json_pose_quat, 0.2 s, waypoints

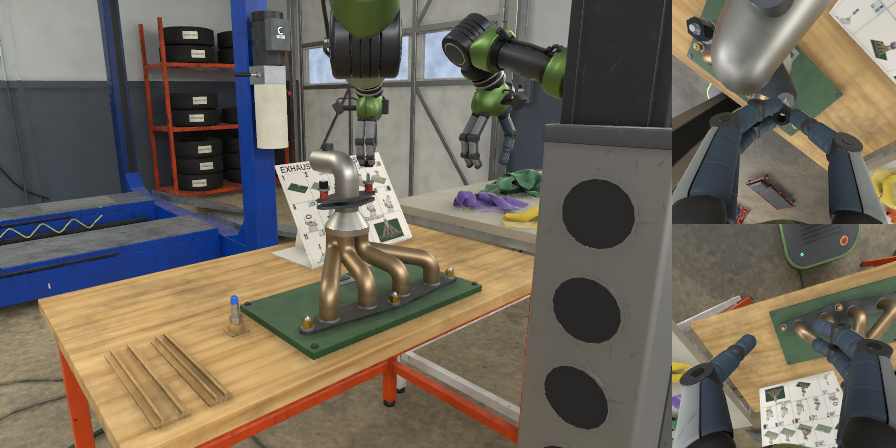R 290 -301 321, 0 1 -100, 18 98 1, 62, tips 0 -40 145, 12 39 146, -12 39 147. L 534 -190 308, -5 9 -99, 59 -80 -10, 9, tips 0 14 144, 12 -10 146, -12 -15 146. Base. Camera -313 571 453, 76 -60 -25, -62 -78 -1
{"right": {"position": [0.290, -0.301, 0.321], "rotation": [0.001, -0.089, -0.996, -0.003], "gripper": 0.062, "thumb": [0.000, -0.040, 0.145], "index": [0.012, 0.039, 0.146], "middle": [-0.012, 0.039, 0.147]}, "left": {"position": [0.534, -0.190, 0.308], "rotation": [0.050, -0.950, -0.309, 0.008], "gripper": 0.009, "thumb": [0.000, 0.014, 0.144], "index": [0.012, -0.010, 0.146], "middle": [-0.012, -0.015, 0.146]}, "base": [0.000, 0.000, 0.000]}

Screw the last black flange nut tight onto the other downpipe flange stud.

{"right": {"position": [0.289, -0.300, 0.321], "rotation": [0.000, -0.090, -0.996, -0.003], "gripper": 0.063, "index": [0.012, 0.039, 0.147]}, "left": {"position": [0.534, -0.190, 0.292], "rotation": [0.048, -0.951, -0.305, 0.011], "gripper": 0.000, "thumb": [0.000, 0.001, 0.139], "index": [0.012, -0.001, 0.142], "middle": [-0.012, -0.002, 0.141]}, "base": [-0.001, 0.000, 0.000]}
